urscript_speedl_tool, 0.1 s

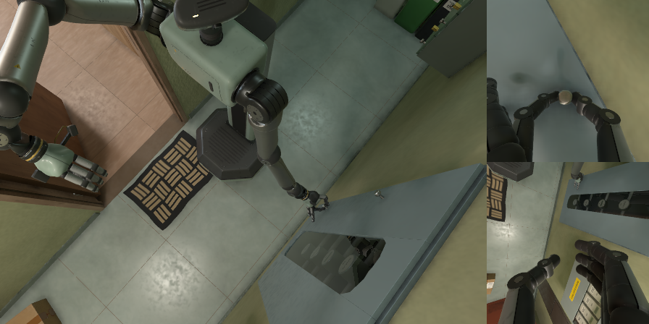R -399 798 121, 51 80 -31, 78 -58 -22, 24, tips 0 -22 144, 23 20 146, 0 20 146, -23 20 146. L 455 1625 103, 80 50 -33, 58 -49 65, 13, tips 0 13 145, 23 -102 129, 0 -18 146, -23 -101 131. Camera 2250, 1 98 21, 100 -1 0

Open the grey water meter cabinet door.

speedl(in_tool([0.000, 0.000, 0.000, 0.00, 0.00, 0.00]), a=5) # right
rq_move(206) # right
set_thumb([0.000, 0.000, 0.000]) # right
set_index([0.000, 0.000, 0.000]) # right
set_middle([0.000, 0.000, 0.000]) # right
set_ring([0.000, 0.000, 0.000]) # right
speedl(in_tool([0.004, 0.002, -0.003, 0.00, 0.00, 0.00]), a=5) # left
rq_move(255) # left
set_thumb([0.000, -0.018, -0.009]) # left
set_index([0.000, 0.013, 0.013]) # left
set_middle([0.000, 0.022, -0.010]) # left
set_ring([0.000, 0.034, 0.028]) # left
